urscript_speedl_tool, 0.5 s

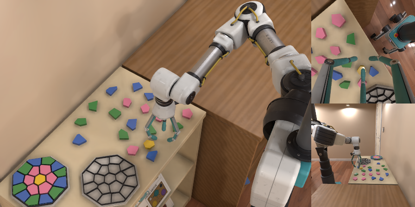R 39 1369 945, 0 100 0, -14 0 -99, 43, tips 0 -28 200, 24 14 200, -24 14 200. Base. Camera 1418, 1 78 62, 100 -1 0

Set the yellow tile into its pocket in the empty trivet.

speedl(in_tool([-0.077, 0.034, 0.031, -0.01, -0.01, 0.08]), a=5)
rq_move(193)
set_thumb([0.000, 0.000, 0.000])
set_index([0.000, 0.000, 0.000])
set_middle([0.000, 0.000, 0.000])
set_base([0.000, 0.000, 0.000])
